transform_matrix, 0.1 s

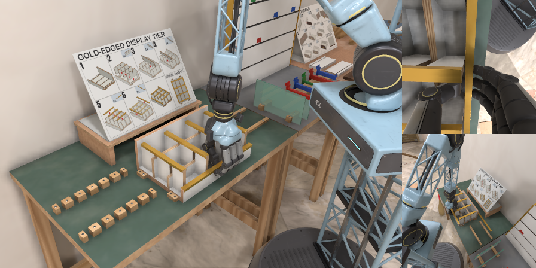R 449 -97 53, 0 1 -100, -60 80 1, 9, tips 0 -17 175, 30 14 177, 0 15 177, -30 15 177. Base. Camera 674 798 768, -15 -82 -55, -99 16 3
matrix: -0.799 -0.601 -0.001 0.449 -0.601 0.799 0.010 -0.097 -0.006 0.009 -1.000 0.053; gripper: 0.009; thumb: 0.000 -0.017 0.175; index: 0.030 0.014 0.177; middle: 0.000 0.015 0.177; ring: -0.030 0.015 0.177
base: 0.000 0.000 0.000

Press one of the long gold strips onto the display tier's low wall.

matrix: -0.800 -0.600 -0.006 0.450 -0.600 0.800 0.008 -0.097 0.000 0.010 -1.000 0.053; gripper: 0.000; thumb: 0.000 0.021 0.152; index: 0.030 -0.007 0.168; middle: 0.000 -0.006 0.168; ring: -0.030 -0.005 0.169
